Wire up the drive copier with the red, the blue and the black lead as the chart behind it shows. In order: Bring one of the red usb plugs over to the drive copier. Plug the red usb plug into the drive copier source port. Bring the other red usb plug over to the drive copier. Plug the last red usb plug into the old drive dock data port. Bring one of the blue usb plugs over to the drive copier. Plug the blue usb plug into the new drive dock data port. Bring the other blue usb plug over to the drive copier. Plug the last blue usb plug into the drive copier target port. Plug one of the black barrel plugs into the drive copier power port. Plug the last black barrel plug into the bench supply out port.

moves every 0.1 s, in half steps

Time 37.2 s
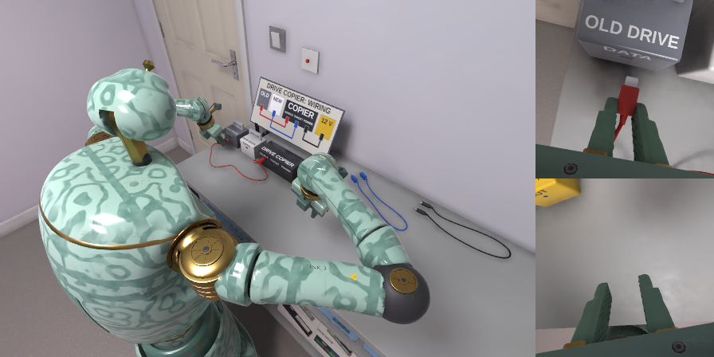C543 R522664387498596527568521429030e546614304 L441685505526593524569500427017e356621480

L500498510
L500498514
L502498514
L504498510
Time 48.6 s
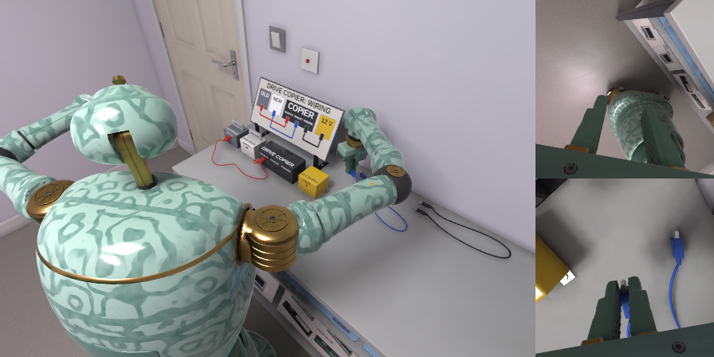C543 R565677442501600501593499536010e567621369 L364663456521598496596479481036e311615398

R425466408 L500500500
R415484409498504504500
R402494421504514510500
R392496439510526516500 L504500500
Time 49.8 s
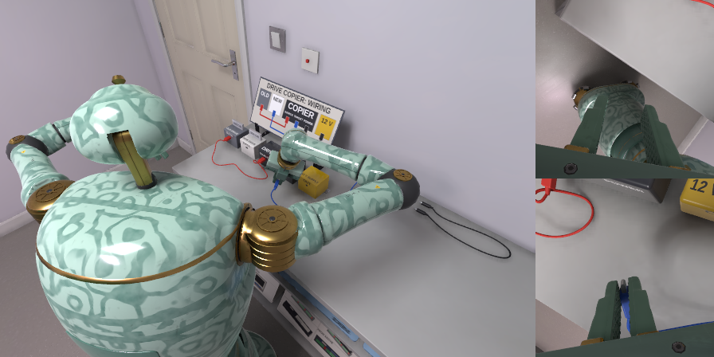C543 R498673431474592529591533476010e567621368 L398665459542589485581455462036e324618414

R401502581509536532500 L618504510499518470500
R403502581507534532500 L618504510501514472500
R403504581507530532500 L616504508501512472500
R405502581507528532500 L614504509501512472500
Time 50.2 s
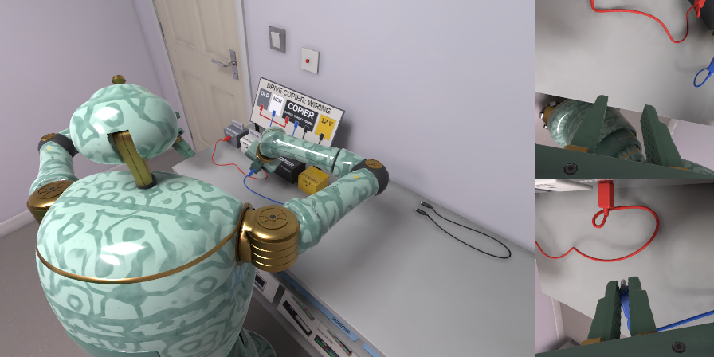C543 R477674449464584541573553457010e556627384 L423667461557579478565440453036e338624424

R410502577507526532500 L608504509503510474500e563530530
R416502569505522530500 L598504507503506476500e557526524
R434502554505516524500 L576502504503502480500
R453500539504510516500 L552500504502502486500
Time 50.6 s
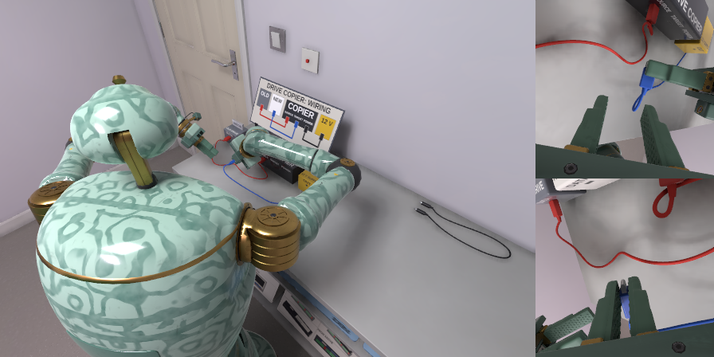C543 R460675463455574550554567449010e544635394 L444668463569568475551430450036e350630430

R475500519 L526500501
R492500506502502504500 L508498500
hold
hold
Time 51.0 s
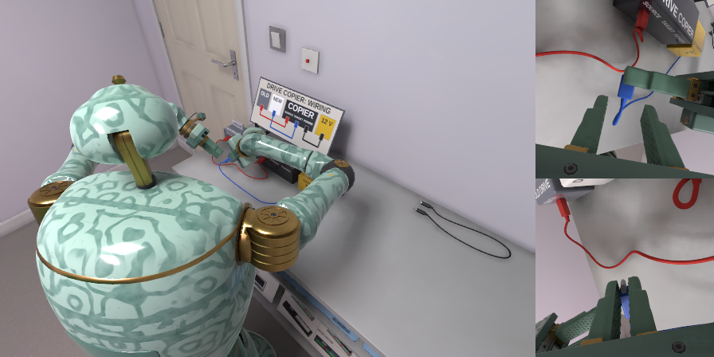C543 R457675466453572552550570449010e541637395 L447668463570567475549429449036e353631430

hold
hold
hold
L510508496
L520516493498500500500
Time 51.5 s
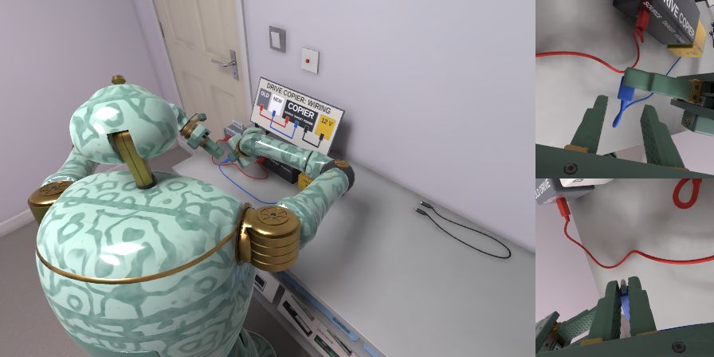C543 R457675466453572552550570449010e541637395 L448669463570567475549429449036e353632430

L526522489
L526524489498500502500
L522520491
L516514494
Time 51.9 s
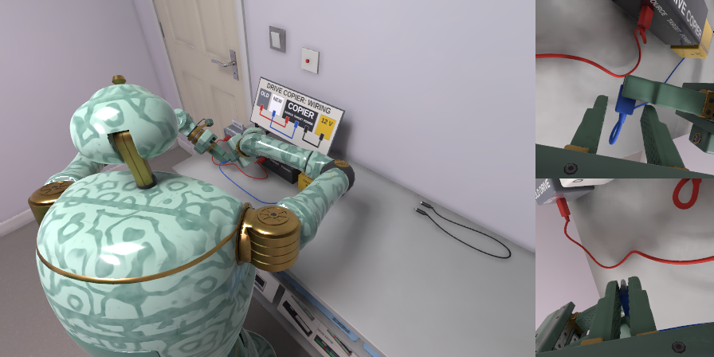C543 R457675466453572552550570449010e541637395 L454674461570567474549429450036e357634431

L508508496
hold
hold
L500498498
L500498498500500500464
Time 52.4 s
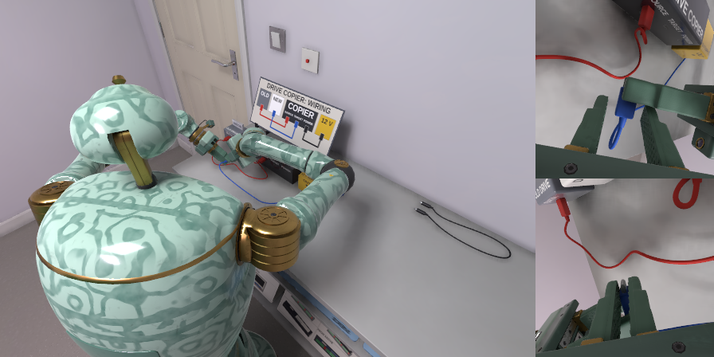C543 R457675466453572552550570449010e541637395 L454674460570567474549429450036e358635431

hold
hold
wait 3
R500498500500500500520
hold
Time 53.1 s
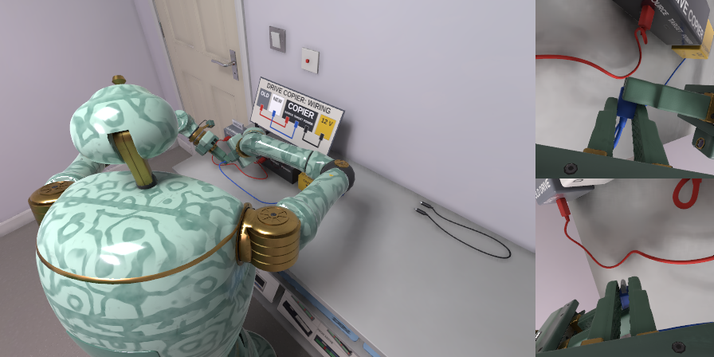C543 R457675466453572552550570448018e541636395 L454674460570567474550429450017e358635431

hold
R498500498
R504492492
R515476480
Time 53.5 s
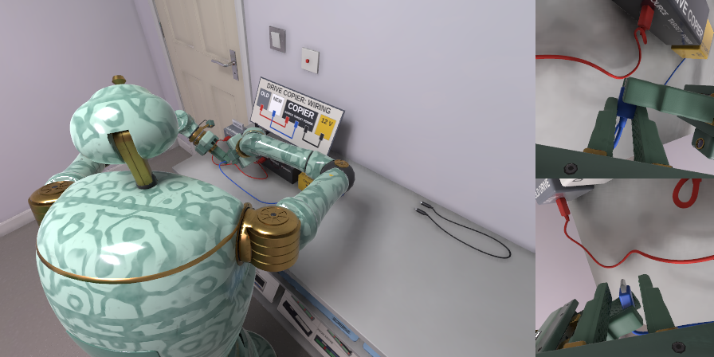C543 R457675466453572552550570448030e542636395 L454674460570567474549429450017e358635431

R533464465500498496500e537468481
R554464446498494488500
R568472432495488480500 L502500508506500504500
R576484424493484476500 L501500524514500512500
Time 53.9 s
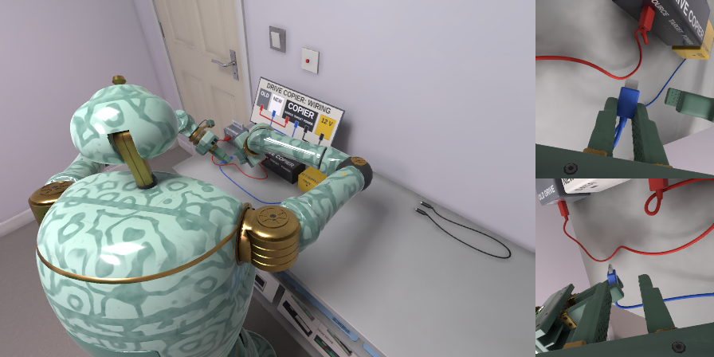C543 R468668455457576549557565450030e552628388 L454675461569568475550430449017e358635432

R582492422491480472500 L505502544525500523500
R584494421491478470500 L508504564535500531500
R582494420489476472500 L512512572541500539500
R582494420489474472500 L518522567545498541500
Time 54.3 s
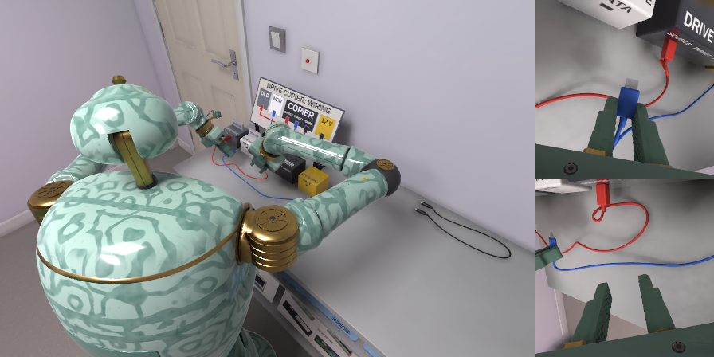C543 R485666439466586538576549457030e563621376 L456677474552585492562456435017e369627435

R582494420489472472500 L522530555545498539500e570466508
R582494420489470474500 L525536539539500533500e564478502
R576494428489472476500 L521532525531500525500
R564496440489478480500 L518524515523500519500
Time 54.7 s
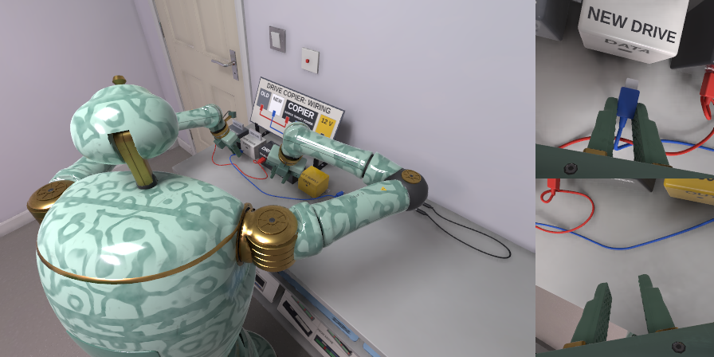C543 R503664422476594526591531472030e570617361 L461684483530594517569491428017e383623436

R549496453490482484500 L512514510514500512500
R535496465492486488500 L504506504
R523498477494490492500
L498500498502500500500
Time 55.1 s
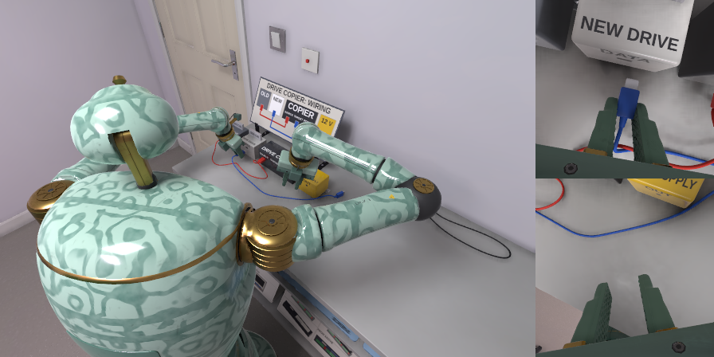C543 R511664414483597519596521481030e573615354 L462686484525594523569500428017e387623436

hold
hold
hold
L500498504
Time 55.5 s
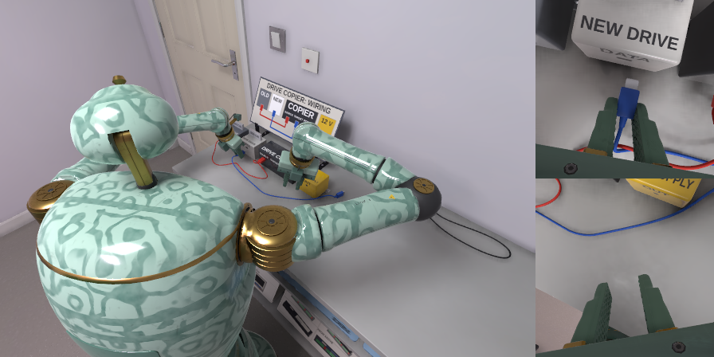C543 R511664414483597518596521481030e573615354 L462686484525594524569500427017e386623436

L500498510
L500498514
L500496514
L502496512
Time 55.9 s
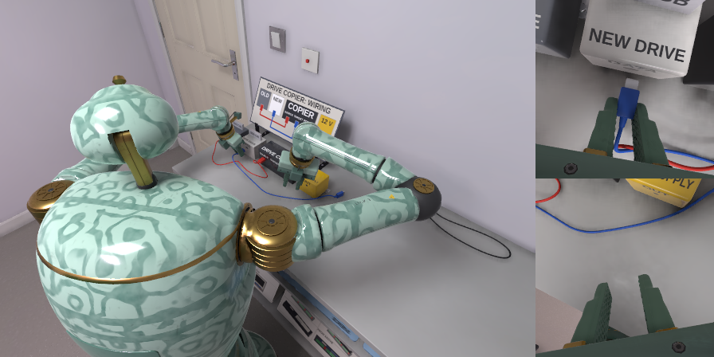C543 R511664414483597518596521481030e573615354 L462686487525594523569500427017e388623435

L504498508
L506500506
L506502506
L504502506
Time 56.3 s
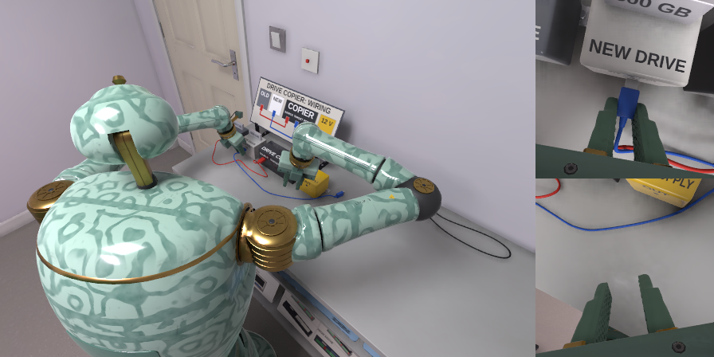C543 R511664414483597518596521481030e572615354 L463686489525594523569500427017e391624435

L504502506
L508502506
L510500508
L512500508
